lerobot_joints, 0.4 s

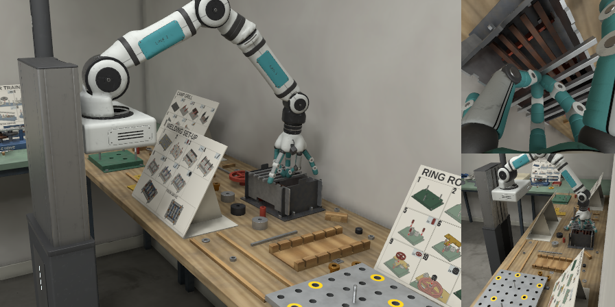R joints 10 53 87 7 42 -108, 644 -84 118, -2 9 -100, -4 100 9, 0, tips 0 -6 143, 99 -32 139, 6 7 145, -6 7 144, -97 -32 141. Torso joints 865. Base. Camera -382 -1400 654, 50 82 -27, 86 -52 1
{"j1.pos": 10.3, "j2.pos": 52.9, "j3.pos": 86.9, "j4.pos": 7.2, "j5.pos": 42.3, "j6.pos": -108.3, "grip.pos": 0, "thumb_x.pos": 0.0, "thumb_y.pos": -6.3, "thumb_z.pos": 142.9, "index_x.pos": 98.9, "index_y.pos": -32.5, "index_z.pos": 139.5, "middle_x.pos": 6.3, "middle_y.pos": 6.6, "middle_z.pos": 144.6, "ring_x.pos": -6.4, "ring_y.pos": 6.7, "ring_z.pos": 144.3, "little_x.pos": -97.4, "little_y.pos": -31.7, "little_z.pos": 140.5, "t1.pos": 864.7, "forward.pos": 0.0, "left.pos": 0.0, "turn_left.pos": 0.0}

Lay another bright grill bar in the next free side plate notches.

{"j1.pos": 10.3, "j2.pos": 52.3, "j3.pos": 87.0, "j4.pos": 7.0, "j5.pos": 42.8, "j6.pos": -108.2, "grip.pos": 10, "thumb_x.pos": 0.0, "thumb_y.pos": -15.9, "thumb_z.pos": 146.6, "index_x.pos": 111.9, "index_y.pos": -36.5, "index_z.pos": 129.9, "middle_x.pos": 9.3, "middle_y.pos": 12.4, "middle_z.pos": 146.6, "ring_x.pos": -8.9, "ring_y.pos": 12.6, "ring_z.pos": 146.3, "little_x.pos": -112.4, "little_y.pos": -36.6, "little_z.pos": 128.8, "t1.pos": 864.8, "forward.pos": 0.0, "left.pos": 0.2, "turn_left.pos": 0.0}
